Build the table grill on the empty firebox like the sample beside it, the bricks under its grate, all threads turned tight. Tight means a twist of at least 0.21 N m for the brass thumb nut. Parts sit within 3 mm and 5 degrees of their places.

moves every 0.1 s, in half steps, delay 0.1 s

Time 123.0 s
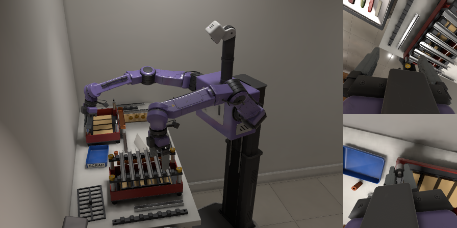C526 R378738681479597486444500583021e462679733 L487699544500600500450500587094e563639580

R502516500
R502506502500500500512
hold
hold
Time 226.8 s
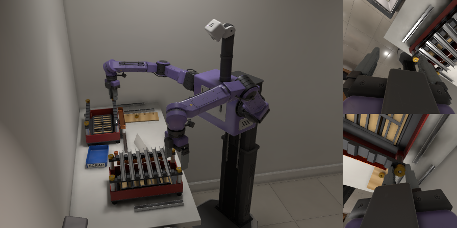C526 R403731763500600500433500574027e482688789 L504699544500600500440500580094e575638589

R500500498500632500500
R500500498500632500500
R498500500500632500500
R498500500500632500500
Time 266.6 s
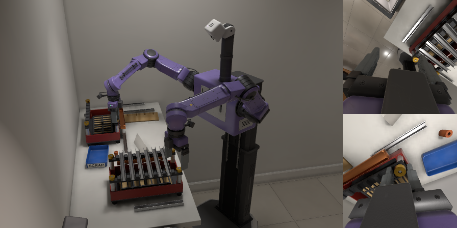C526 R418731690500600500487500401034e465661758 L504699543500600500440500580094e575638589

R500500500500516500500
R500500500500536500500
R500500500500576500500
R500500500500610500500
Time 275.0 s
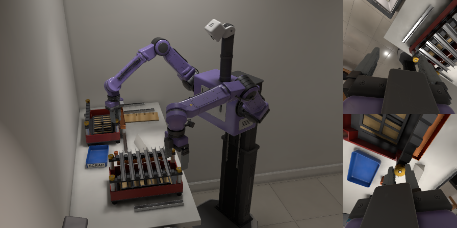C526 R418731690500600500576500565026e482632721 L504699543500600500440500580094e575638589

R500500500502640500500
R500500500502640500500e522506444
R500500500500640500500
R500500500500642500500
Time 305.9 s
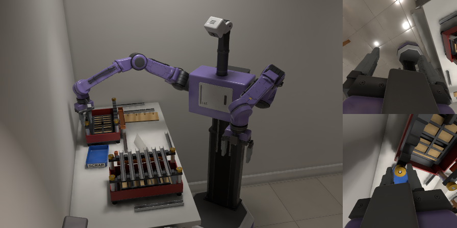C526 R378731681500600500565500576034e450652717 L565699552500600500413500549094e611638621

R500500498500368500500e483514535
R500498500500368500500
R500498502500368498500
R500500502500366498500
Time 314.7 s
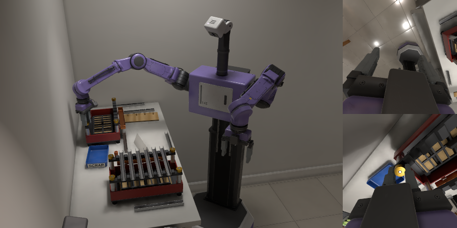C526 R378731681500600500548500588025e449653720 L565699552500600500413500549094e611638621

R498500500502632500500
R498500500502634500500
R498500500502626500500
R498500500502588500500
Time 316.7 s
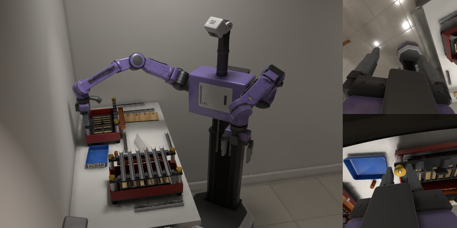C526 R378731681500600500466500594034e447655724 L565699552500600500413500549094e611638621

R500500500500366500500
R500500500500368500500
R500500500500368500500
R502500500500368500500
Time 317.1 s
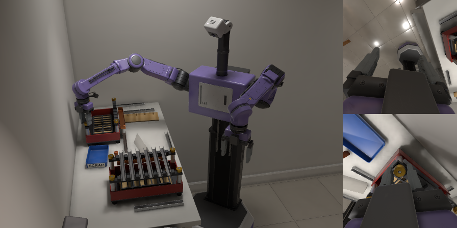C526 R378731681500600500407500537034e445658729 L565699552500600500413500549094e611638621

R500500500500366500500
R500498500500366500500e489526523
R500498500500374500500
R500500502500414500500
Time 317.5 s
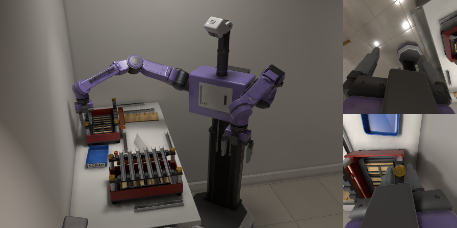C526 R378731681500600500410500456034e443662732 L565699552500600500413500549094e611638621

R500500502500458500500
hold
hold
hold
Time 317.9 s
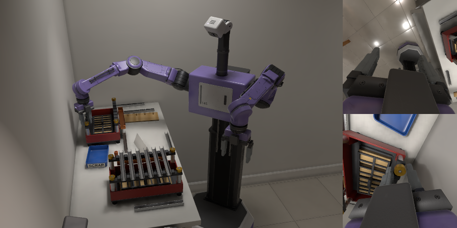C526 R378731681500600501426500432034e442664734 L565699552500600500413500549094e611638621

R500500500500516500466
R500500500500536500500
R500500500500574500500
R500500500500606500500
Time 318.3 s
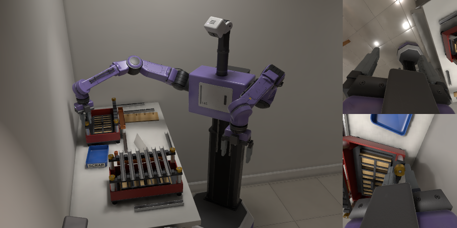C526 R378731681500600501418500443025e442663733 L565699552500600500413500549094e611638621

R500500498500626500500
R500500498500632500500
R500500498500634500500
R500500498500634500500e510482481
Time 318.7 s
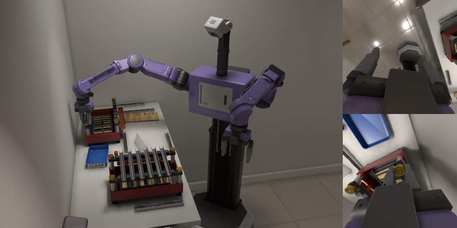C526 R378731681500600500401500517025e444660730 L565699552500600500413500549094e611638621

R498500498502634500500
R498500500502634500500
R498500500502634502500
R498500500500634502500e511482477
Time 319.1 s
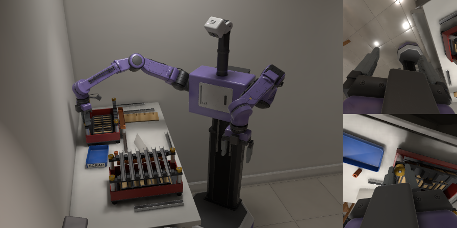C526 R378731681501600500447500585025e446657726 L565699552500600500413500549094e611638621

R498500500502632502500
R498500500502632502500
R498500500502632502500
R498500500502634502500
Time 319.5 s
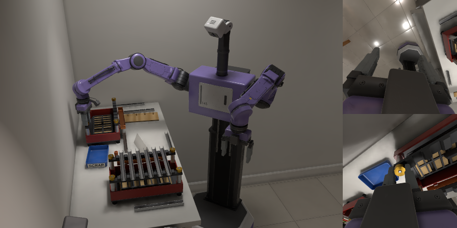C526 R378731681500600500528500596025e448654721 L565699552500600500413500549094e611638621

R498500500502634500500e512494473
R498500500502634500500
R498500500502634500500
R498500502502626500500
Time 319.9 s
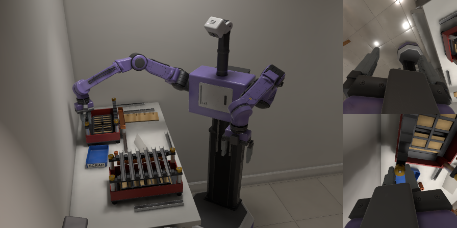C526 R378731681500600500590500543025e450652716 L565699552500600500413500549094e611638621

R498500502502586500500
R498500502502542502500
hold
hold
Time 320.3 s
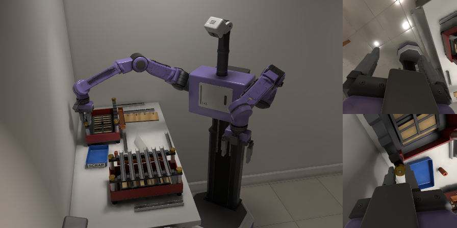C526 R378731681500600500600500495025e452652712 L565699552500600500413500549094e611638621

hold
R498500502500482500510
R498500502500462500509
R500500502500426500500
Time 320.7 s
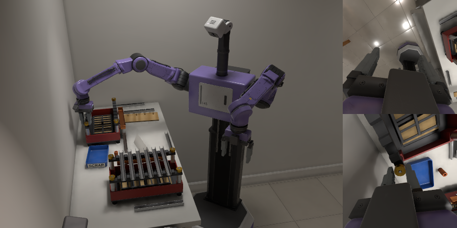C526 R378731681501600500600499500035e452652712 L565699552500600500413500549094e611638621

R500500500500394500500
R502500498500374500500
R500500500500368500500e485506534
R500498500498366500500
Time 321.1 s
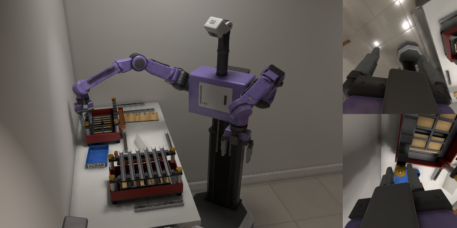C526 R378731681500600501579499561034e450652715 L565699552500600500413500549094e611638621

R500498502498366500500
R500500502500366500500
R502500500500368500500
R502500498500368500500
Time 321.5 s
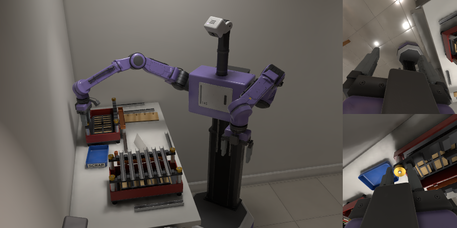C526 R378731682500600500507500600034e448653722 L565699552500600500413500549094e611638621

R500500498500366500500e486520530
R500500500500366500500
R500500502500366498500
R500500502500368498500
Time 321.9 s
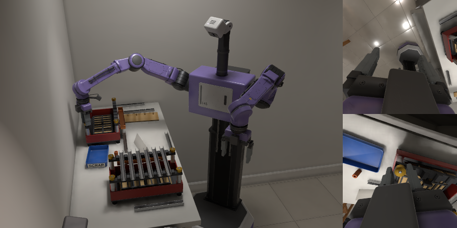C526 R378731681500600500430500572034e446656727 L565699552500600500413500549094e611638621

R500500500500368500500
R500500500498368500500
R500498500500366500500
R500500502500366500500e489524523
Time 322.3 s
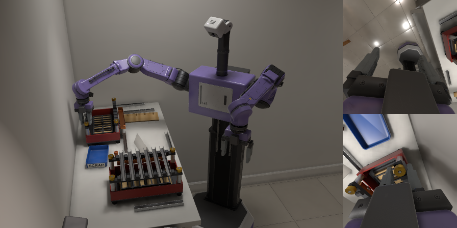C526 R378731681500600500400500496034e444660730 L565699552500600500413500549094e611638621

R500498500500374500500
R500500500498414500500
hold
R502500500500490500500
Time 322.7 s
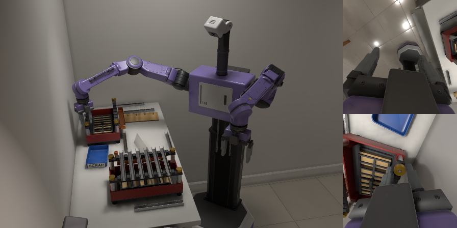C526 R378731681500600500425500434034e442663734 L565699552500600500413500549094e611638621

hold
hold
R500500500500516500466
R500500500500536500500
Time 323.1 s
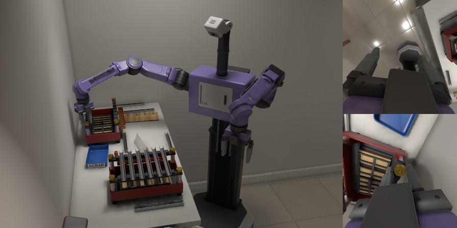C526 R378731681500600500426500433030e442664734 L565699552500600500413500549094e611638621

R498500500500574500500
R498500500500606500500
R500500500500626500500
R500500500500632500500e509482484
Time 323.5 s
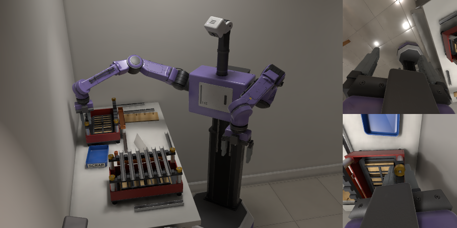C526 R378731681500600500403500475025e443662732 L565699552500600500413500549094e611638621

R500500500502634500500
R500500500502634500500
R500500500502634500500
R500500500502634502500e509482477
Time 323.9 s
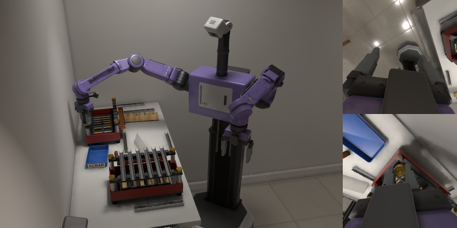C526 R378731681501600500417501556025e445658729 L565699552500600500413500549094e611638621

R500500500502634502500
R500500500502632500500
R500500500500632500500
R500500500502634500500
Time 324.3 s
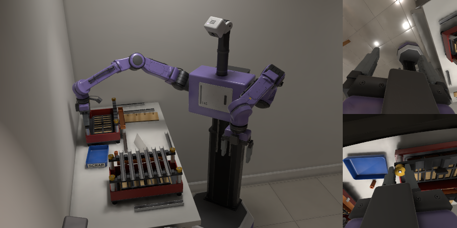C526 R378731681500600500486500599025e447655724 L565699552500600500413500549094e611638621

R500500500502634500500
R498500500502634500500
R498500500502632502500
R498500500502632502500e512494473
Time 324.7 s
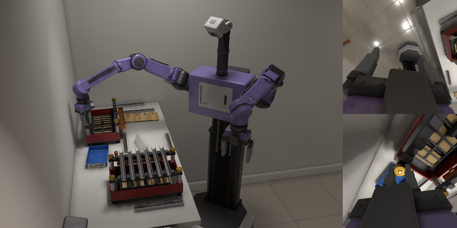C526 R378731681501600499565500576025e449653718 L565699552500600500413500549094e611638621

R498500500502632502500
R498500500502626500500
R498500500500588500500
hold
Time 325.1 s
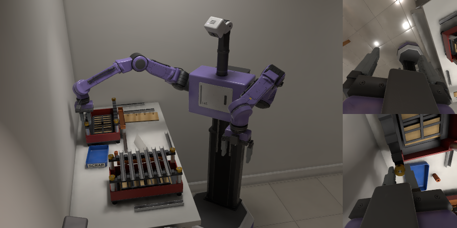C526 R378731681500600500600500505025e451652713 L565699552500600500413500549094e611638621

hold
hold
R498500500500484500510
R498500500500464500509
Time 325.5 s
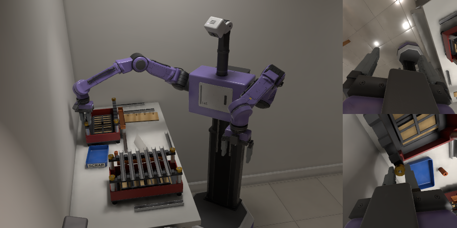C526 R378731681500600500600500495025e452652712 L565699552500600500413500549094e611638621

R500500500500426500500
R500500500500394500500
R502498500500372500500
R500500500498368500500
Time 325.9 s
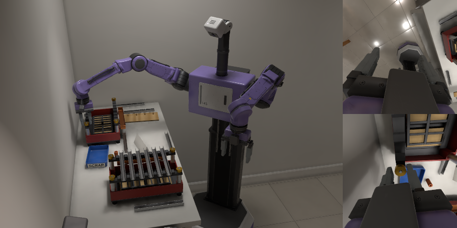C526 R378731681500600500590499543034e451652714 L565699552500600500413500549094e611638621

R500498500498366500500e486506536
R500500500500366500500
R500500502500366500500
R502500500500368500500
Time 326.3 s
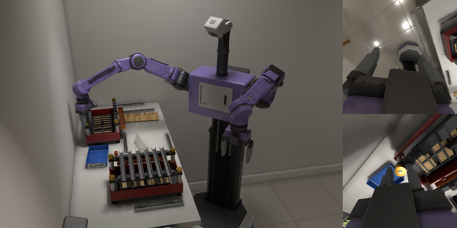C526 R378731681500600500528500596034e449653720 L565699552500600500413500549094e611638621

R502500500500368500500
R502500500500368500500e486518530
R500500502500366498500
R500500500500366498500
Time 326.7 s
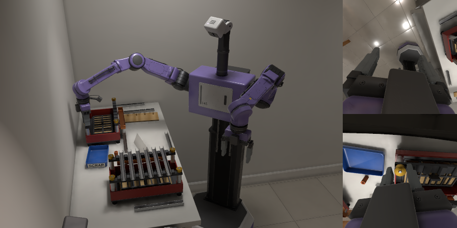C526 R378731681500600500447500585034e447655725 L565699552500600500413500549094e611638621

R500500500500366500500
R500500500500368500500
R500498500498368500500
R500498500500368500500e489524523
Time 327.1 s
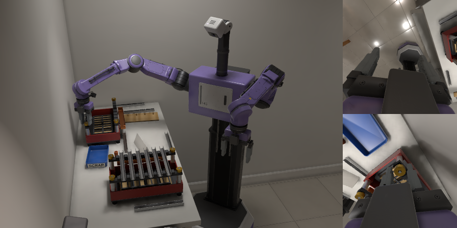C526 R378731681500600500401500517034e444659729 L565699552500600500413500549094e611638621

R500500500500366500500
R500500500500374500500
R500500500500414500500
R500498500500458500500
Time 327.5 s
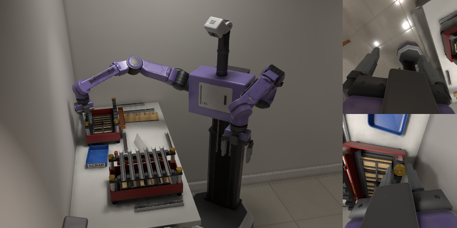C526 R378731681500600501420500440034e443663733 L565699552500600500413500549094e611638621

hold
hold
hold
R500500500500516500466
